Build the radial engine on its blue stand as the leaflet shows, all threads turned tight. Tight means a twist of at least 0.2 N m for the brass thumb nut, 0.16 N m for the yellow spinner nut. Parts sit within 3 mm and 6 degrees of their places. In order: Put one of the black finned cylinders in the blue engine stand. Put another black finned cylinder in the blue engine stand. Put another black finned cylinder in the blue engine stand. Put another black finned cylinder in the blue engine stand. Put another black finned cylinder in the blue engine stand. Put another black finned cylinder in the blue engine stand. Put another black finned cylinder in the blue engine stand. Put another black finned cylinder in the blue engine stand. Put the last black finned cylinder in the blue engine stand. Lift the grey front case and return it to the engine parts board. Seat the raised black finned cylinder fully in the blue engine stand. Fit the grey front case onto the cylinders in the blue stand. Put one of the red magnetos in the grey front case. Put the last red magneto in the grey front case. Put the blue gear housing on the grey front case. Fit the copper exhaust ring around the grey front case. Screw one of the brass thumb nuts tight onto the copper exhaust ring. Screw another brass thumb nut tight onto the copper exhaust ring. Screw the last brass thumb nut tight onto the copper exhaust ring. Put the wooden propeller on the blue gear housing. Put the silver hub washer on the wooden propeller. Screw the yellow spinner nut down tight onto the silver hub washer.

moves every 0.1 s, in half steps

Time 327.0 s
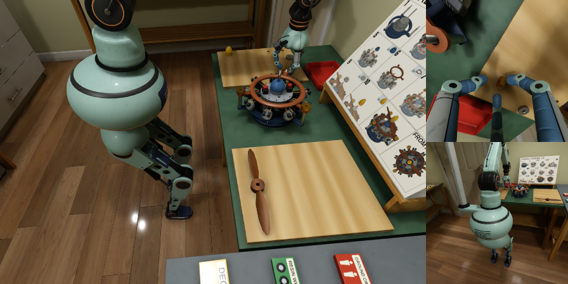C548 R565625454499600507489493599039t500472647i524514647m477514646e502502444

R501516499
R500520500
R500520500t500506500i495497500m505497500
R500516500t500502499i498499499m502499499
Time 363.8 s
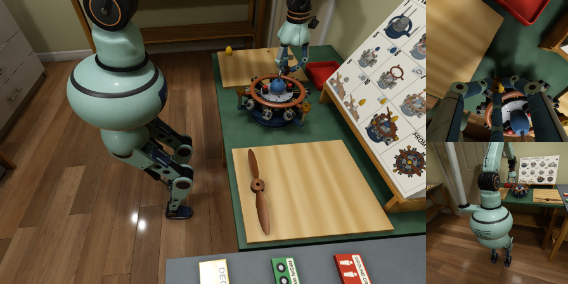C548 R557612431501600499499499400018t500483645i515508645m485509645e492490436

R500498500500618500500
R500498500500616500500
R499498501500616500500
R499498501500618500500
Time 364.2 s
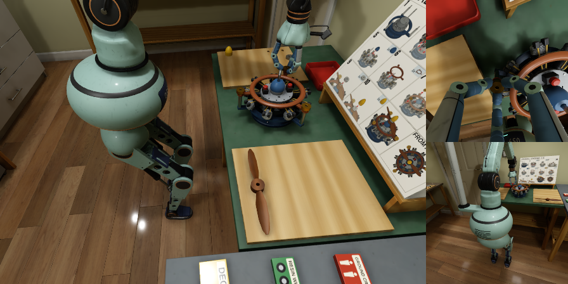C548 R557612431501600500423500436018t500483645i515508645m485509645e492491436

R500498500500618500500
R499498501500592500500t500516492i479490488m519486488
R499496501500542500500t500501500i500500501m501500500
R500494500499484501500t500498500i502501500m498501500
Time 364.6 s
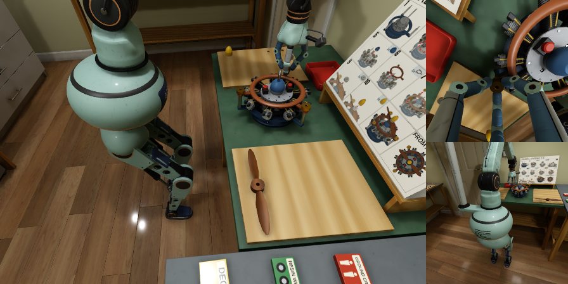C548 R557611431500600500402500482021t500481646i517508646m484510646e492490436

R500494500500428500500t500496500i503502500m497502500
R499494501500394500500t500493499i505504499m494503499
R499496499500382500500t500492500i506504500m493504500
R500500500500382500500t500495501m495503501
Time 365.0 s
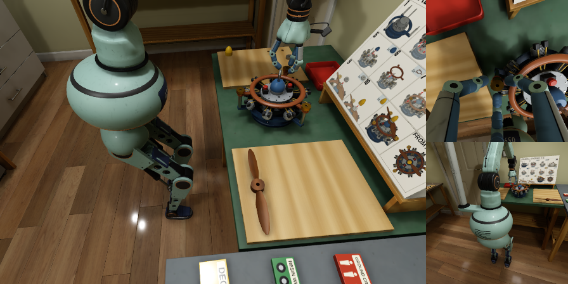C548 R557610431501600499442500418035t500474646i522513646m478513646e491490436

R500502500500384500500
R500500500500382500500
R500500500501382501500
R500500500501382501500
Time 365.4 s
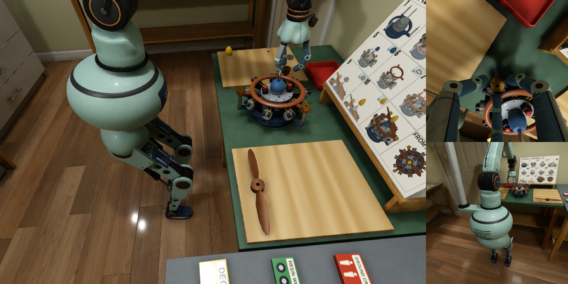C548 R557610431501600500527500404038t500473647i524514646m477514647e491490436

R500500500500382500500
R500500500500382500500
R500500500500382500500
R500500500501382501500
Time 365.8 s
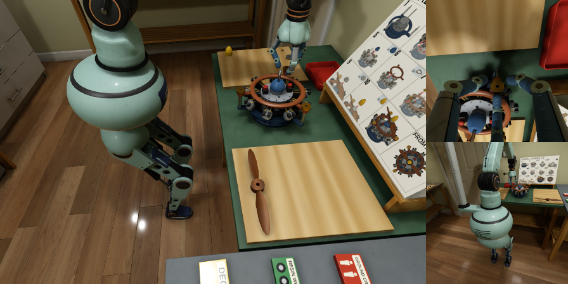C548 R557610431501600500592499460038t500473647i524514646m477514647e491490436

R500500500501382501500
R500500500500382500500
R500500500500384500500
R500500500500382500500
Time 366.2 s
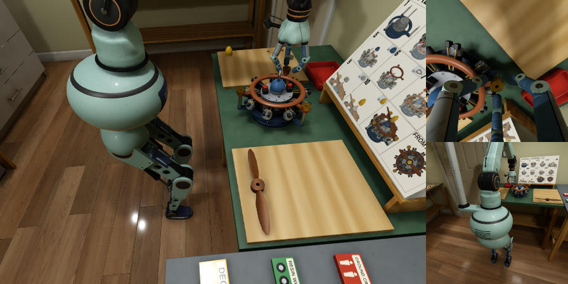C548 R557610431500600500589500545038t500473647i524514646m477514647e491490436

R500500500500382500500
R500500500500382500500
R500500500500382500500
R500500500500380500500
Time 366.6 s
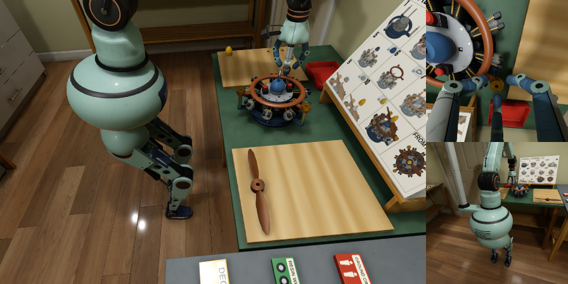C548 R557610431501600500521500598038t500473647i524514646m477514647e491490436

R500500500500382500500
R500502500500382500500
R500504500500382500500
R500504500500384500500t500512500i491495501m510494500
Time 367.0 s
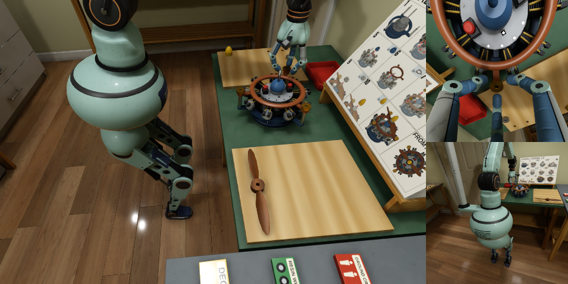C548 R557611431500600500437500578038t500473647i524514646m477514647e491490436

R500504500500384500500
R500504500500408500500t500508500i490494500m510494500
R500502500500454500500t500500499
Rt500509496i492495495m509495495
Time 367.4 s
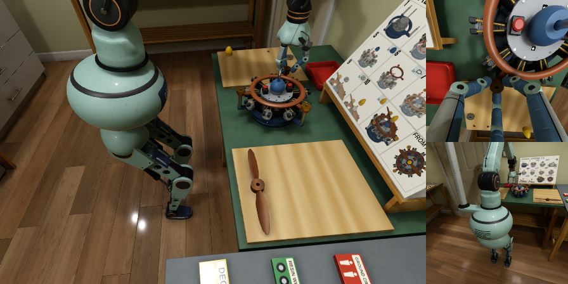C548 R557611431500600500406500535022t500480647i516510648m484509648e492491436

Rt500521489i478487485m524487484
Rt500525488i475485482m527486481
R500500500500528500500t500525486i473484481m529485479
R500498500500574500500t500525486i473483480m529484479
